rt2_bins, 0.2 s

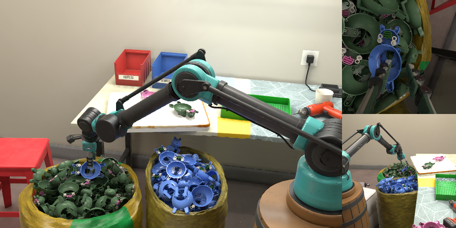R 1061 -368 575, 16 -35 -92, 8 -93 36, 33. Camera 463 1067 1540, 17 -88 -44, -98 -19 2

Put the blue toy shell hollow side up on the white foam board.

0 128 127 127 128 128 128 184
